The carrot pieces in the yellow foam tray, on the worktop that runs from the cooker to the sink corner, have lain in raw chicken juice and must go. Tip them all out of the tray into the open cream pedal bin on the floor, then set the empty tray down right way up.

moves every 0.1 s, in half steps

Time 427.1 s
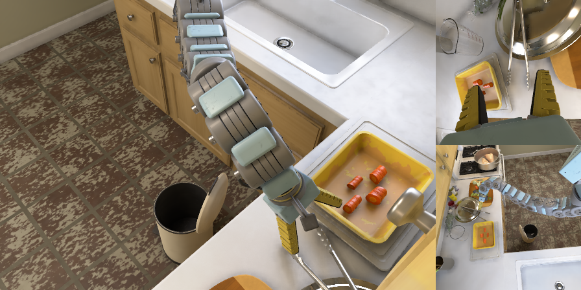C552 R543673337551585489429535438092e493629397

R542538532495502493500e515556536
R535538534497500495500
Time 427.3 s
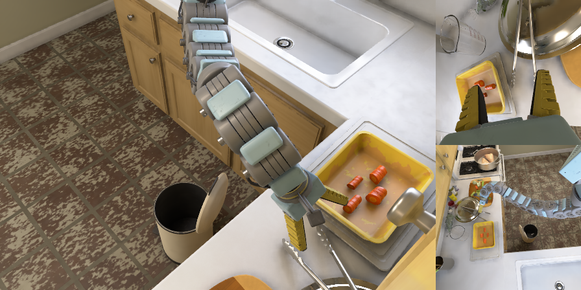C552 R548678340553584488430536438092e495635401

R534536535498498497500
R531532534496498498500
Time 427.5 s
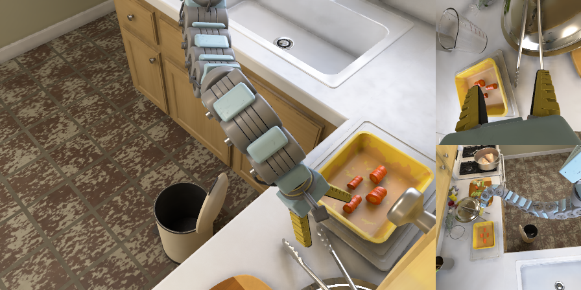C552 R552682344554583488431536438092e496641404

R531526534496498498500
R525526533496498498500e508528529
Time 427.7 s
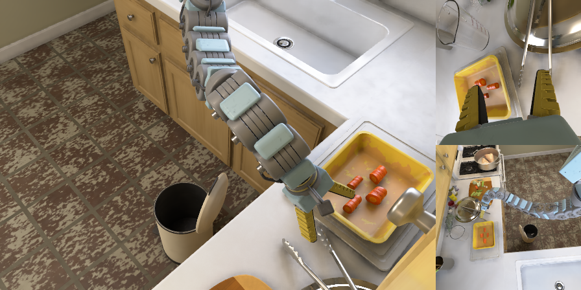C552 R555684347555583487431535437092e497645407

R524520532496496498500
R522516531
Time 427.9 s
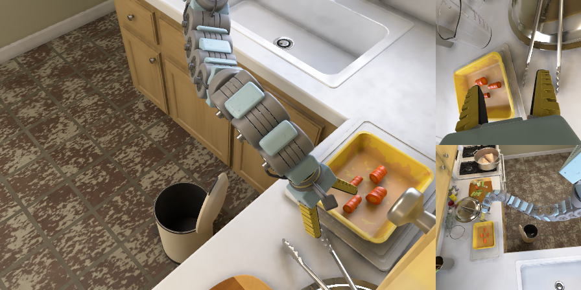C552 R558687352556582486432535435092e497648410

R519518531500496500500
R520514525498496501500
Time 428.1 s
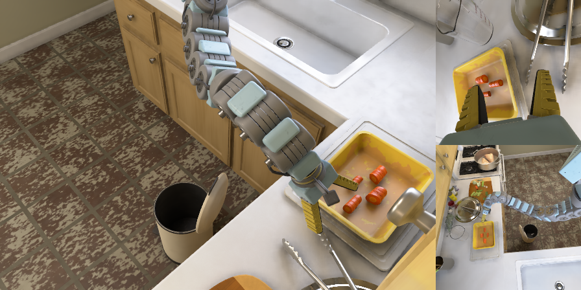C552 R560689355556582487433535434092e498651413

R514510520497496499500
R510508518
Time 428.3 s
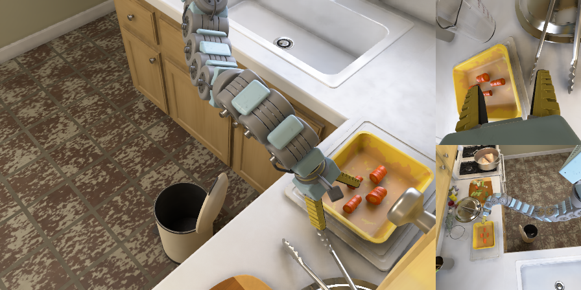C552 R562690357556582486434534433092e498652414

R506506513
R505504507
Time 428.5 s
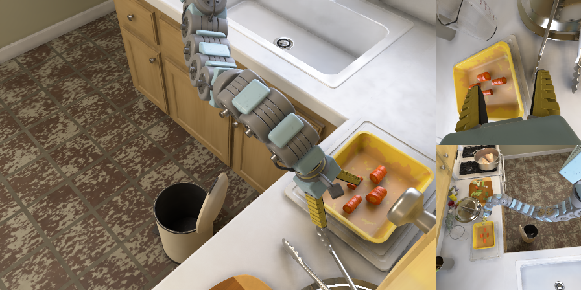C552 R563691359556582486434534432092e498653415

Re497490502
R498502501
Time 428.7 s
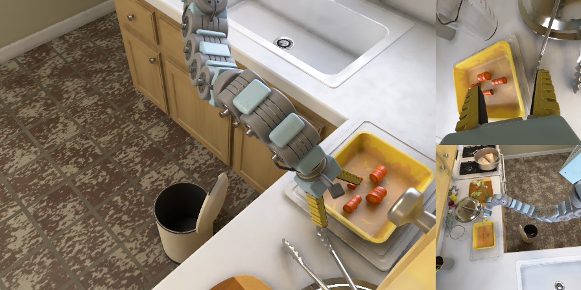C552 R563691359556582487435534432092e498653415

hold
hold
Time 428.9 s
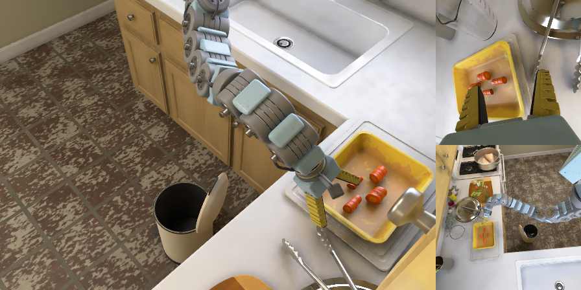C552 R563691359556582487434534433092e498652415

hold
R500500500
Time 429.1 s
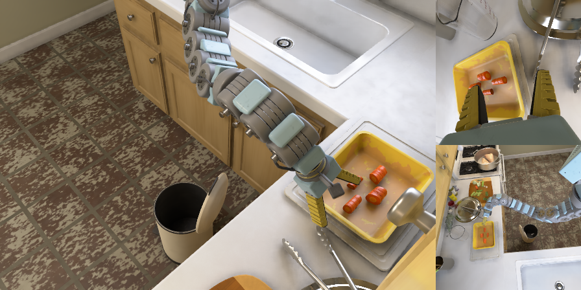C552 R563691359556582487434534433092e498652415

R503506498498498501460
R509520496498498501460
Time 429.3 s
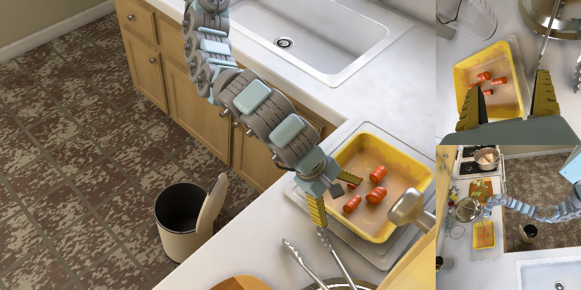C552 R563692359556582487435533432092e498652415

R515534494500500500460
R517544493500500500460
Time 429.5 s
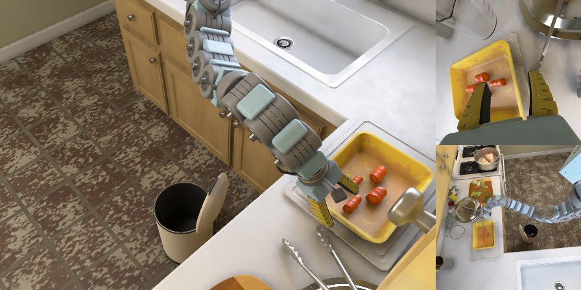C552 R565695359556582487435534432064e500654416

R517548496500500500469
R514548503
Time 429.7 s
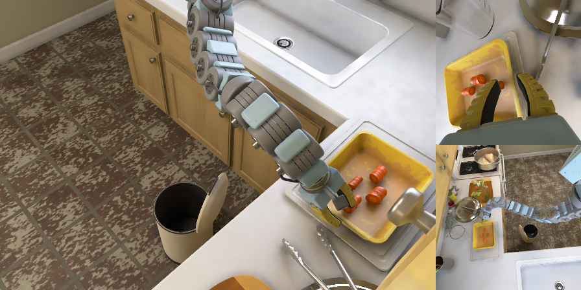C552 R567701358556582488435534432034e503655416

R512542506
R507536507
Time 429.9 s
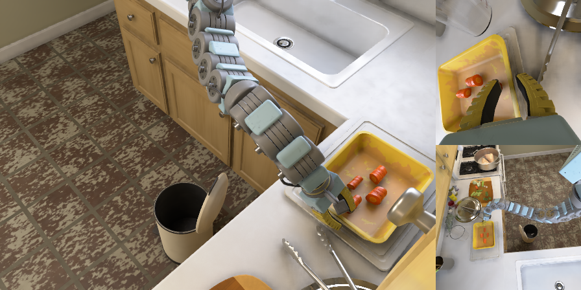C552 R568705358556582487435534432033e504657417

R505526507
R501512504
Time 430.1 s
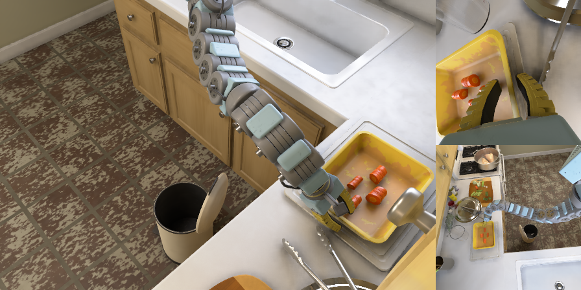C552 R569708359556582487435534432033e505659418

hold
R499500498
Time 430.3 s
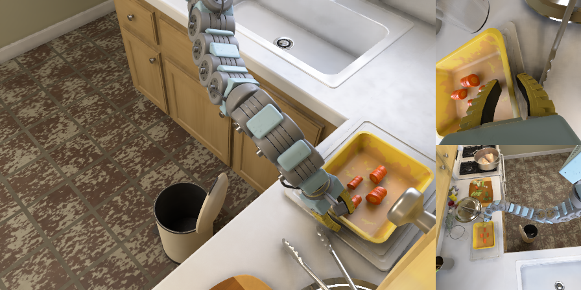C552 R569709359556582487435534432033e505659418

R499502498500500500467
R500500500
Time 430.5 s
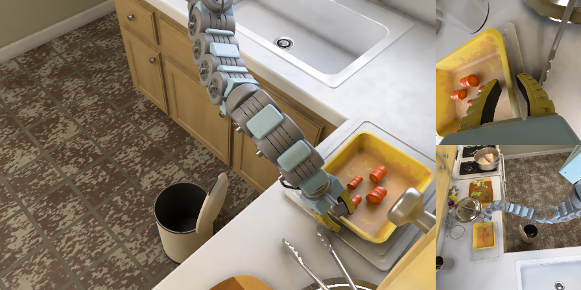C552 R569709359556582487435534432031e505659418

hold
R500500500
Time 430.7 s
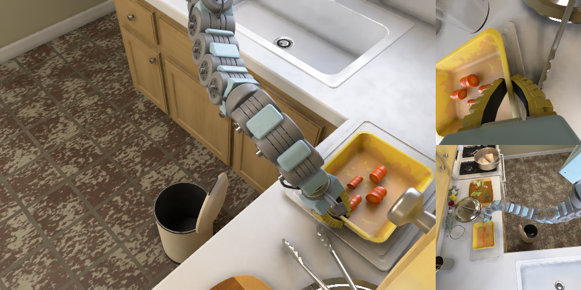C552 R569709359556582487435534432003e505659418

hold
hold
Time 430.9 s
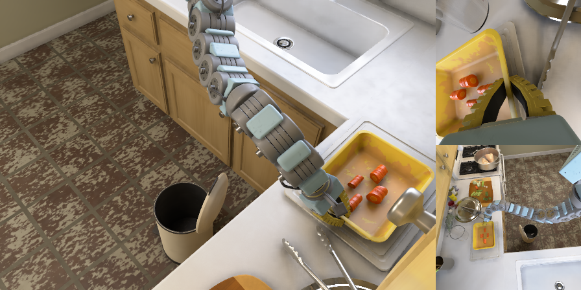C552 R569709359556582487435534432001e505659418

hold
hold
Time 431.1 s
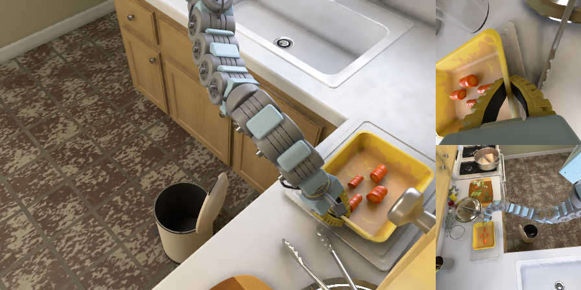C552 R569709359556582487435534432001e505659418

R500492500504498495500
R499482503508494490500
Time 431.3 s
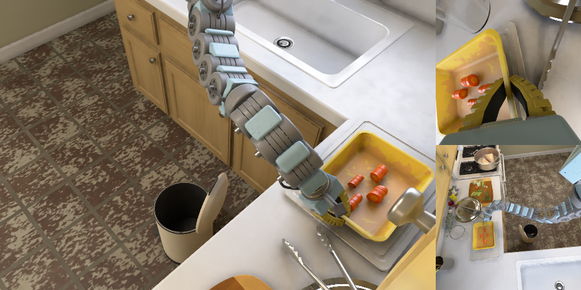C552 R569708359558581489437536432001e504659417

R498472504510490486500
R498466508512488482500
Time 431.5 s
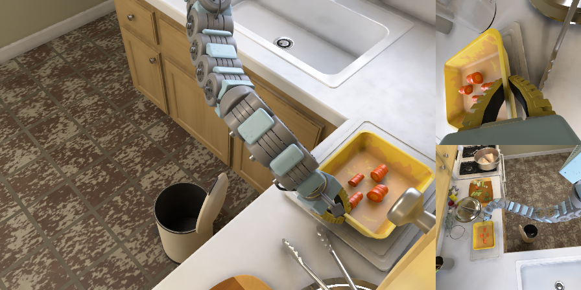C552 R568706360561579493440541431001e502658415

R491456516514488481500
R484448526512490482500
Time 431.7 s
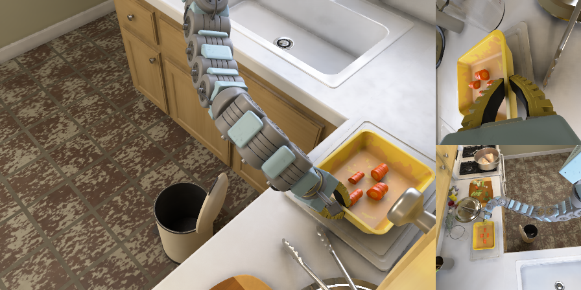C552 R567700362568573501447549431009e499657413

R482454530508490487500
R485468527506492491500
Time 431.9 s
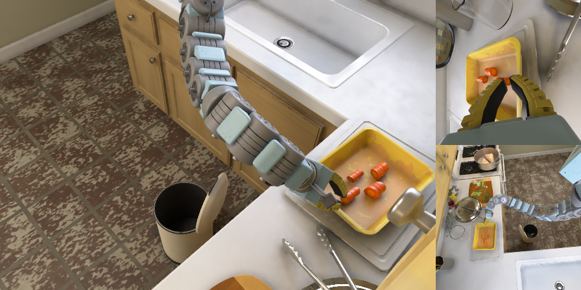C552 R565695366571571504451553430009e494658413

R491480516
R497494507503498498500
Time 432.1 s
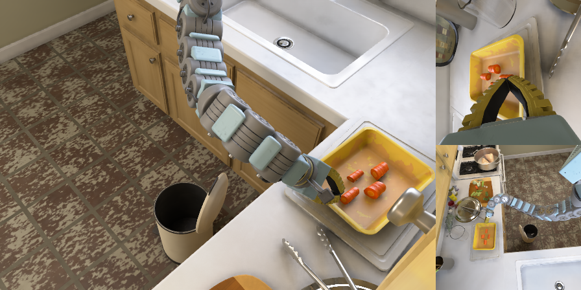C552 R564693367572570505453554430000e492658414

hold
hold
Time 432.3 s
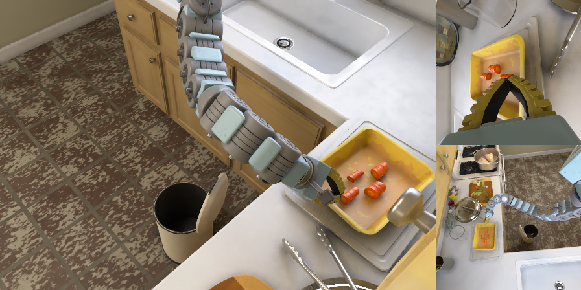C552 R564694367572569506453555431000e492658413

hold
R500500500
R500500500500500500532
